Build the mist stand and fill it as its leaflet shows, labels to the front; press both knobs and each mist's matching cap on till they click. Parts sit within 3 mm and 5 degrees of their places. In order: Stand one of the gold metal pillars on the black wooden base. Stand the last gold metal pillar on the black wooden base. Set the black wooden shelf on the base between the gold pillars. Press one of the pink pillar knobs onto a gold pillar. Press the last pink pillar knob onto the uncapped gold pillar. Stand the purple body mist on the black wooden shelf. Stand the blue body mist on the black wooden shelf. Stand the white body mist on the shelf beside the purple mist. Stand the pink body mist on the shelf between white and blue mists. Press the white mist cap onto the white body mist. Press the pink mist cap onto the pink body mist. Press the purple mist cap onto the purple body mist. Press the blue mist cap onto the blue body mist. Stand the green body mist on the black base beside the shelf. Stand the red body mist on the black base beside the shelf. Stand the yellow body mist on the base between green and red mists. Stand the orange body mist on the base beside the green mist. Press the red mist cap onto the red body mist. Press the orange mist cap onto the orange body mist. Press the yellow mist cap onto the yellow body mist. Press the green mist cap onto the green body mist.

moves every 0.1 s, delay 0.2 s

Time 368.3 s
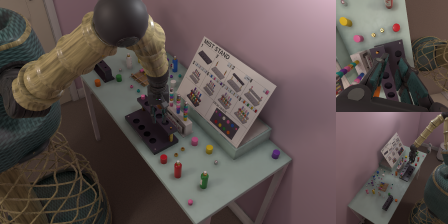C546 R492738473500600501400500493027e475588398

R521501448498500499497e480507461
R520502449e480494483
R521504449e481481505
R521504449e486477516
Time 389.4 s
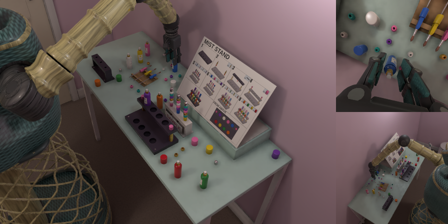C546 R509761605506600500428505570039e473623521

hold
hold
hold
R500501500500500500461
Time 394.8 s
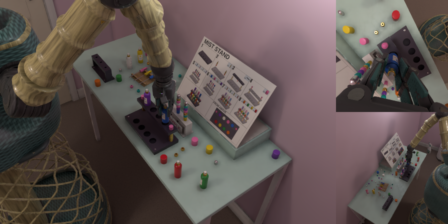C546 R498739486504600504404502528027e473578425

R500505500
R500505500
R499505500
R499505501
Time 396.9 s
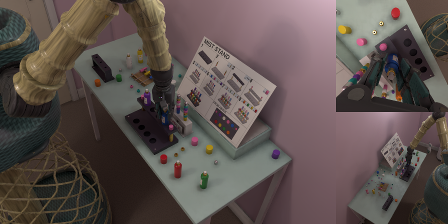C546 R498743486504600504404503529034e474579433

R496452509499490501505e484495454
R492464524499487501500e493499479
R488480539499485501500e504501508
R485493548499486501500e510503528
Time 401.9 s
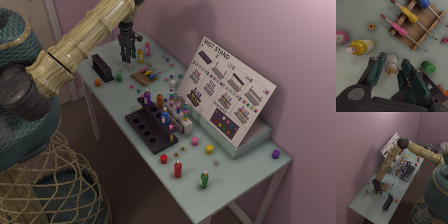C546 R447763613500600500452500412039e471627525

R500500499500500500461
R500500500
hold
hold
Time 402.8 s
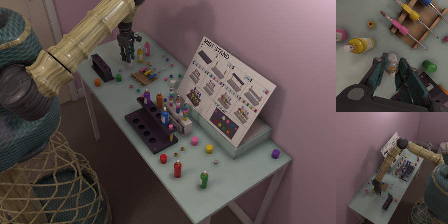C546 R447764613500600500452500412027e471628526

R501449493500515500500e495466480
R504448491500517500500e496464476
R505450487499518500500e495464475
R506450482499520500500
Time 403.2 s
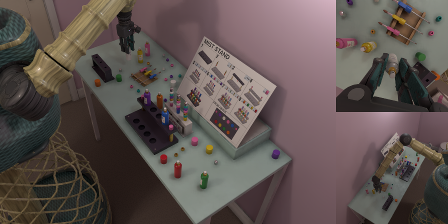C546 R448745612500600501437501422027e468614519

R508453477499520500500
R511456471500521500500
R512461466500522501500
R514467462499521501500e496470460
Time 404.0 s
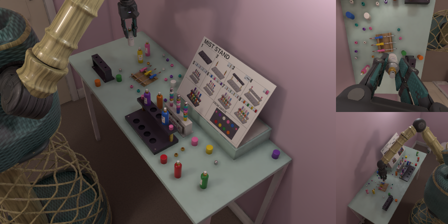C546 R456709588500600501404500472027e463583489

R518492450499518500500e495482460
R518496450499517500500e497485461
R518498450499516500500e495487462
R518499449499515500500e494488463
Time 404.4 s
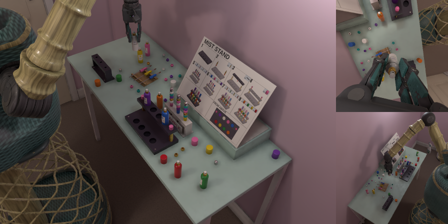C546 R463703567500600501400500500027e460573471

R517499450499515500500e493489463
R517499451499515500500e493490464
R518500450499515499500e492491465
R518501449499517499500
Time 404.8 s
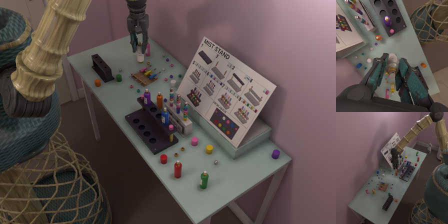C546 R471702545500600501403499523027e458568453

R517504450499518500500
R516513454499519500500
R515524459499521500500
R512535467499521499500e500501512
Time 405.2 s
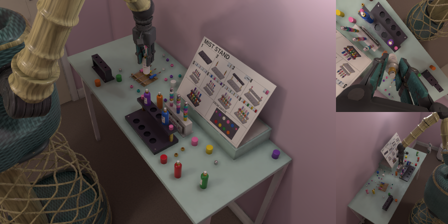C546 R478703523500600501412499547027e454564438

R509544476499520499500
R505549485499517499500
R503549491499515499500
R501541496500511500500
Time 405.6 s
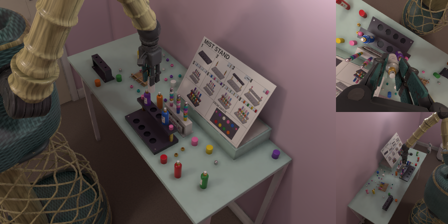C546 R484718508499600500430499572027e455565441

R500531499500506500500
R500517499
R499504500500501499500
hold
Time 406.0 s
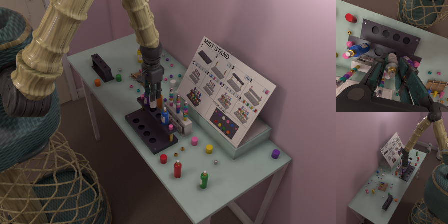C546 R485736505499600500443500582027e461571459

R499499500
hold
R500503501
R499504501
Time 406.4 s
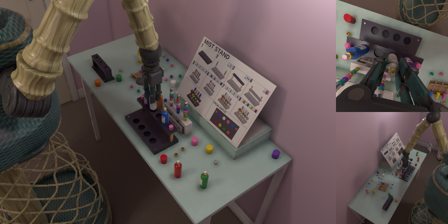C546 R484737505500600500444500583027e460571461

R499504501500501500500
R500504500
R500504500
R500505500
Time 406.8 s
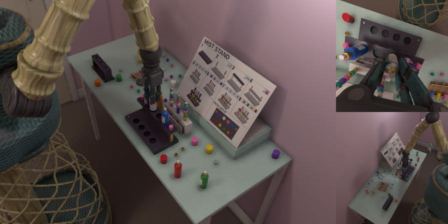C546 R484739506500600500445500583027e461572463

R499505500
R499504501
R500504500
R500505500
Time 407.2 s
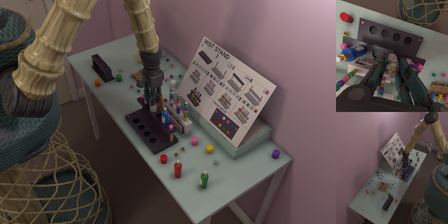C546 R484741505500600500445500583027e462573465

R500505500
R500504500
R500500500
hold
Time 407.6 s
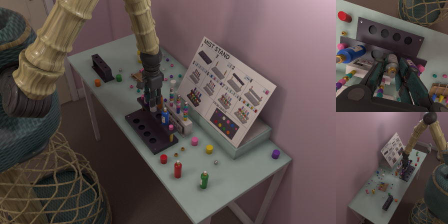C546 R484743506500600500445500583027e463574467

hold
hold
hold
hold
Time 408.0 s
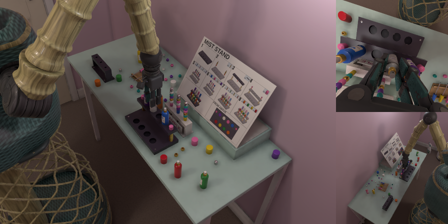C546 R484743505500600500445500584027e463574467

R499500500500500500514
R499500500500500500507
hold
hold
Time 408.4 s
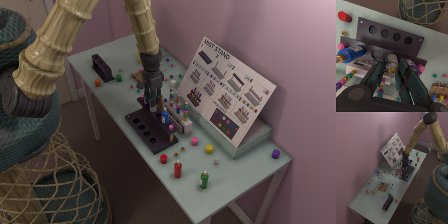C546 R484743505500600500445500583033e462574467

R500494501
R500478501
R500461502
R498452506500499500500
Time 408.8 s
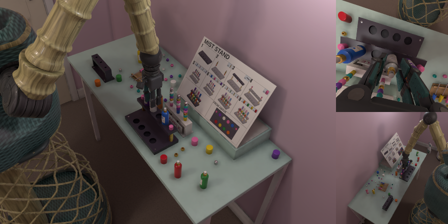C546 R484742506500600500445500584034e462573466

R497455515500499500505
R495470532500498500500e490493493
R492486546e498502516
R492496553500499501500e501506532
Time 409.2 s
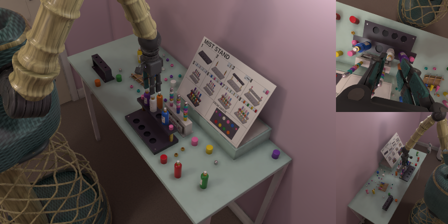C546 R484724509501600500444500583039e453565452

R491500554500499501500e501508536
R490500554500498500500e501510537
R490501553
R491501554501499500500
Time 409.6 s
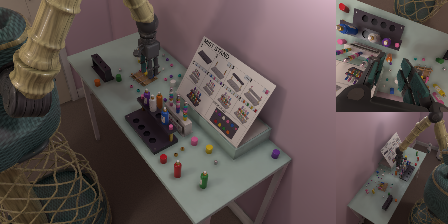C546 R481720530500600499442500582039e452566464

R490501555501499500500
R490501554501499500500
R490501553501498500500
R491501553e501516532
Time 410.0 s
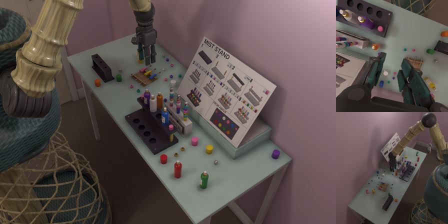C546 R477720554500600499441501581039e451571480

R491500554501499501505
R491500554501499500500
R491501553501498500500
R490501553501498500497
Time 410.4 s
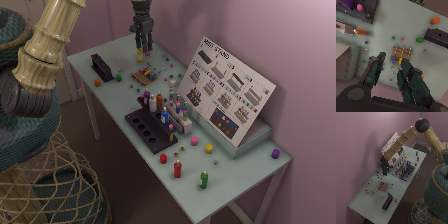C546 R473720577500600499439500579039e450578495

R491500553
R491500553501499500500
R490502553e496526532
R490507552501498500500e501531531
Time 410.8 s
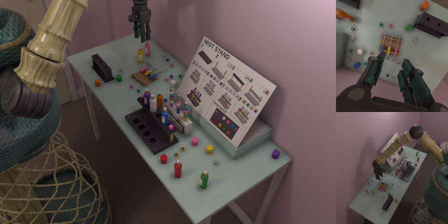C546 R469720600500600499438500578041e447586511

R492515549501498499503e509537529
R493525544501498499500e517544527
R494535537e521548524
R495544527501499500500e523550519
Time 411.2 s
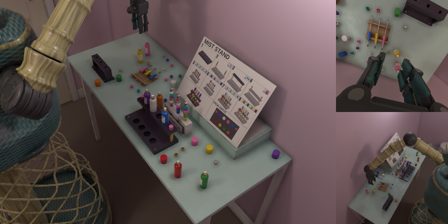C546 R465723623500600499436500577043e448600524

R497548517501498500500e518545516
R498544508e510534512
R499534503e509524506
R500518500501500500504e507513502
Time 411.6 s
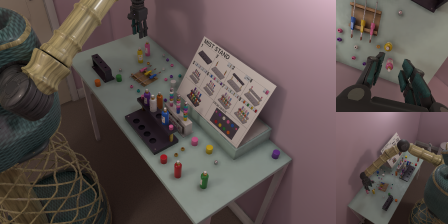C546 R463740636500600499434500575044e456622534

Re504503499
hold
R499500500500500499497
hold
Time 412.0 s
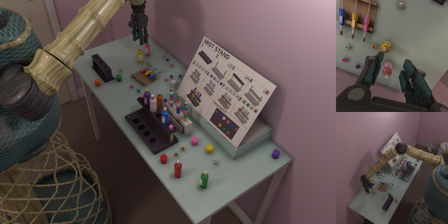C546 R463750637499600500434500575048e459628536

R500500500
hold
hold
hold
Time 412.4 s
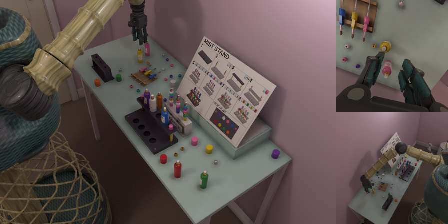C546 R463750637500600500434500575045e458628536

R505509505
R511519509500500500496
R514524512
R514523512500500500496e509531505
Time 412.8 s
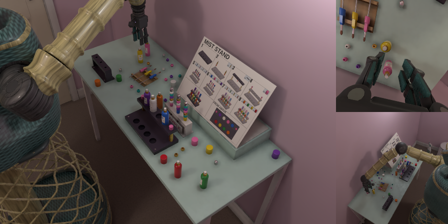C546 R464751638500600500434500575045e459630536

R512521510e509530504
R511519509501501500500
R506511506
R501503502
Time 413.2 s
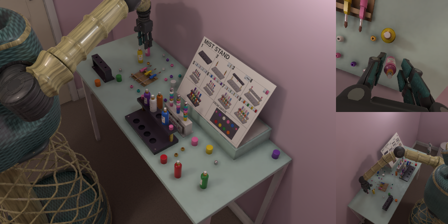C546 R470761643500600499434500575039e462643540

hold
R500499499
hold
R500500500500500500461
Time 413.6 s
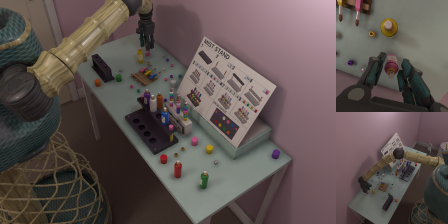C546 R472764644500600500434500575039e462647541

hold
hold
hold
hold
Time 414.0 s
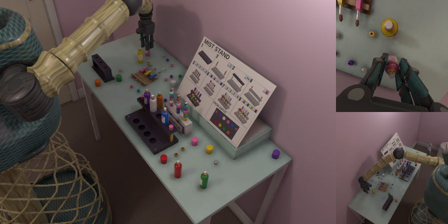C546 R472764644500600500434500575027e462646541

hold
R500481500
R500462498
R501449494500501500500
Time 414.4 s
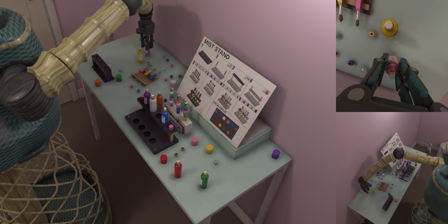C546 R472763644500600500434500575027e462646541

R501447491e502464484
R503446486e505463480
R503450481499501501500e505462476
R504452475499502500500e505460472
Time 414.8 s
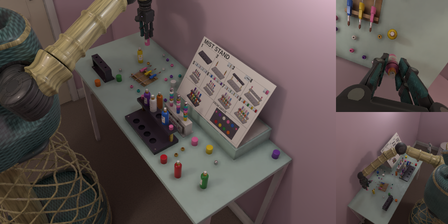C546 R472741641500600501435500576027e461632535

R504454469
R505460463499501501500
R507464458499501501500
R507470454e509465458
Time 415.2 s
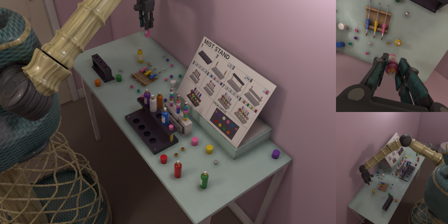C546 R473721629501600501436500577027e463614523

R507475451499502500500e510468456
R508480449
R508483447
R507487446499501501500
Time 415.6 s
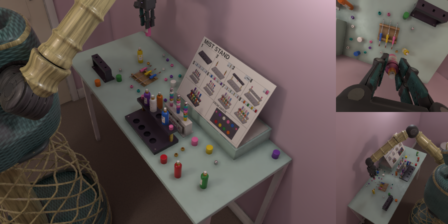C546 R476709609501600501438500578027e467598505

R507490446e508480453
R508493445499501500500e508483452
R509495445499501500500e506485453
R508497446e505486455
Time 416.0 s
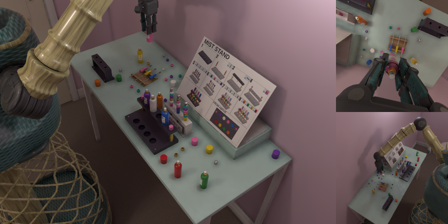C546 R479704586500600501439500579027e469587485

R507499445499501501500e504488454
R507500445e503490454
R508500445499501500500e501491453
R508499445e500492453
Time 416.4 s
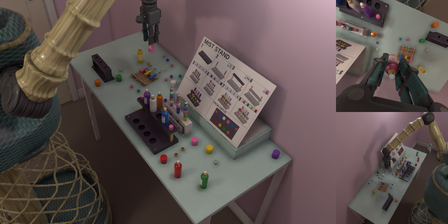C546 R482703562500600501440499580027e471580464

R508500445499501500500e500494452
R508500445e498496451
R508500445499501500500e497498450
R507502445499502500500e496500451
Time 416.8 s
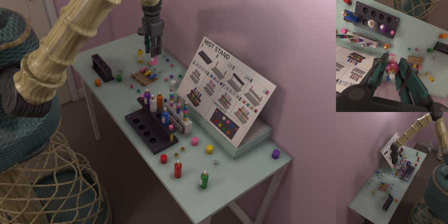C546 R485703538500600501441499580027e472577443

R507505446e496502452
R507513448499501500500e498505458
R507522451499501500500e500507466
R506533459499501500500e505509480
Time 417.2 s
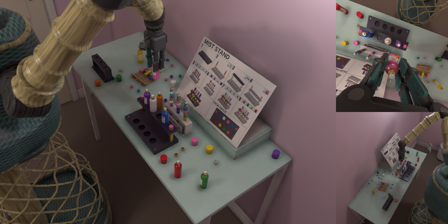C546 R488704514500600501442499581027e470577421

R504542468499501500500e510510495
R502548479e515511511
R501550487499501499500e518512522
R501543494e517510526
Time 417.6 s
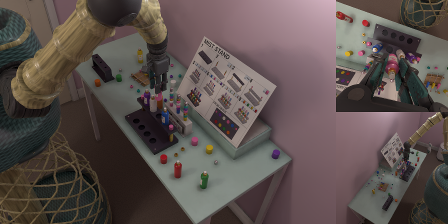C546 R491720498499600501443499582027e472581411

R500532498500501500500
R499517499
hold
hold
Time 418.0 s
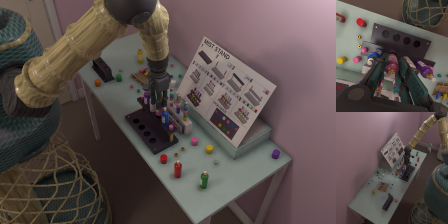C546 R491738495499600500444500583027e480586420

hold
R500500501
hold
R500500501
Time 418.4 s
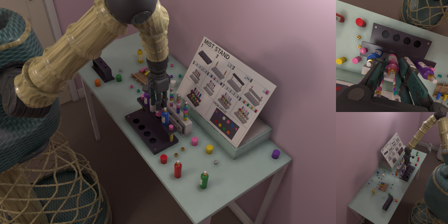C546 R491738495500600500444500583027e480586421

R500500502
hold
hold
hold
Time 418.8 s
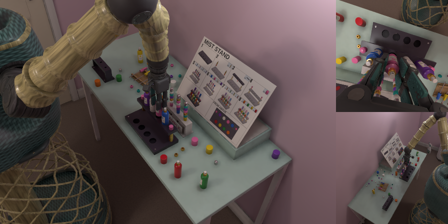C546 R491738496500600500444500583027e480586422

hold
R499502500
R499504499
R499505499
R499505500
R500505501
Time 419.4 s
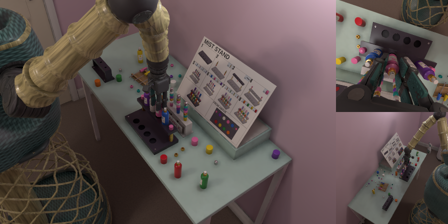C546 R491739495500600500444500583027e481587423

R500505500
R500505500
R499505500
R499505500
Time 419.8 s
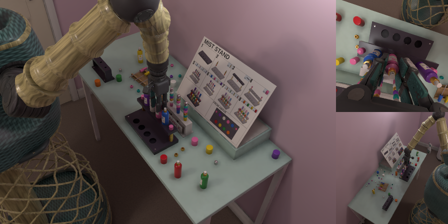C546 R491741495500600500444500583027e482587425

R500505500
R500503500
R500500500
hold
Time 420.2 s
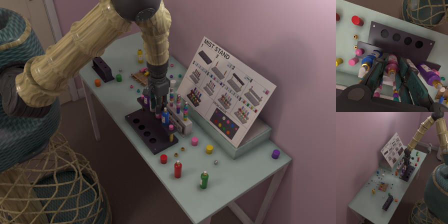C546 R491743495500600500444500583026e482588427

hold
hold
hold
hold
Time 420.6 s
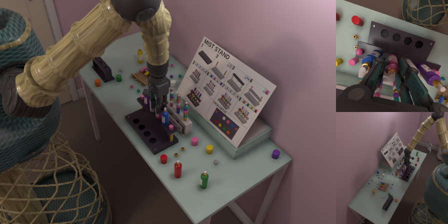C546 R491743495500600500444500583026e482588427

R500500500500500500515
R500500500500499500507
hold
hold
R499491501
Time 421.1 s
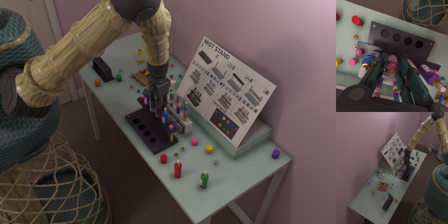C546 R491743495500600500444500583034e482588427

R499474502
R500461505e484488474
R502454513500501500505e484489476
R505460525500500500504e490492492
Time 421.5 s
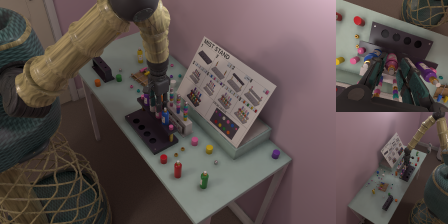C546 R491738496500600500444500583034e480586423

R507472538e499496514
R508485548e507501532
R509495552e511505542
R509500552e511508544
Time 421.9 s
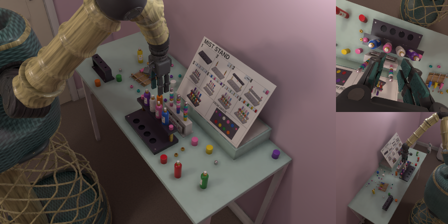C546 R493721506500600500444500583038e475582420

R509500552e510509543
R509501553501500500503e510511543
R509503553e509512544
R509508552501500500504e508515544
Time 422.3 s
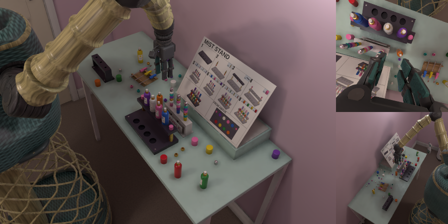C546 R497720528500600499444500583038e480585439

R509513551e508518545
R508520548e509522545
R508528544e510525544
R507536537501500499503e509528541
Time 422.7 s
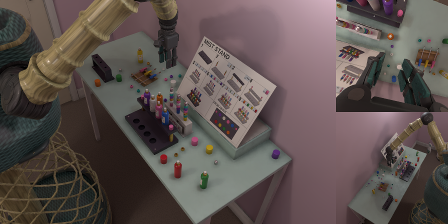C546 R501723551499600499444500583043e484591459

R505543530e509530538
R503547523e509531534
R503550516e509531530
R502549509e508529525
